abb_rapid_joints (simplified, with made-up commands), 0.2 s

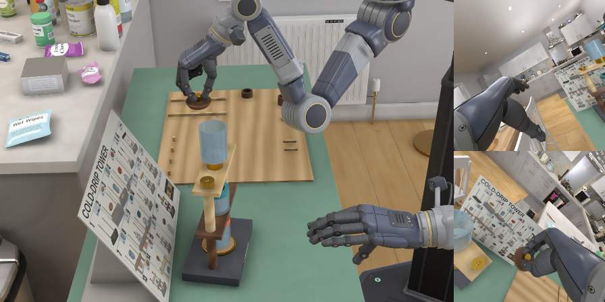R joints 23 60 18 96 -28 -113 -3, 448 -514 348, 0 -1 -100, 57 -82 1, 10, tips 15 33 124, 24 58 126, 6 60 125, -10 43 57, -22 42 52. L joints 5 63 -36 38 107 -46 -67, 712 -67 289, 26 -68 -69, -43 56 -71, 96, tips 15 12 123, 21 -106 124, 4 -106 125, -13 -107 122, -28 -104 102. Torso joints 621. Base. Camera 1501 203 1013, -72 -44 -54, -50 86 -3
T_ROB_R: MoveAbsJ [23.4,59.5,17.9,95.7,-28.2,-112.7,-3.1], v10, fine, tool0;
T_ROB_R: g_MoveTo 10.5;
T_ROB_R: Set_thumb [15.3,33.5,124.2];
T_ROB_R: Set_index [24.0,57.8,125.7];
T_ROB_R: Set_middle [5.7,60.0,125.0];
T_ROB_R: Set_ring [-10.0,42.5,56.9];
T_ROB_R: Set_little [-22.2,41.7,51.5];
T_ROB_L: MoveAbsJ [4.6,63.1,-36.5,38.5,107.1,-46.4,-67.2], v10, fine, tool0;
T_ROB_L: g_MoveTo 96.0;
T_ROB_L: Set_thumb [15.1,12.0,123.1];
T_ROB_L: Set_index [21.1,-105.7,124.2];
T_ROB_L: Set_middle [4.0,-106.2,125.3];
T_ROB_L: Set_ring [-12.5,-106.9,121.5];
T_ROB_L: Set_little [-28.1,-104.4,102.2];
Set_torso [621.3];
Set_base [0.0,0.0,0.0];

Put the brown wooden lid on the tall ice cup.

T_ROB_R: MoveAbsJ [19.1,64.0,15.2,91.4,-30.4,-113.9,1.1], v300, fine, tool0;
T_ROB_R: g_MoveTo 0.0;
T_ROB_R: Set_thumb [16.2,41.3,122.1];
T_ROB_R: Set_index [23.1,53.2,124.0];
T_ROB_R: Set_middle [6.5,56.1,123.0];
T_ROB_R: Set_ring [-10.5,42.1,56.7];
T_ROB_R: Set_little [-21.9,41.6,51.5];
Set_base [0.0,-0.1,0.0];
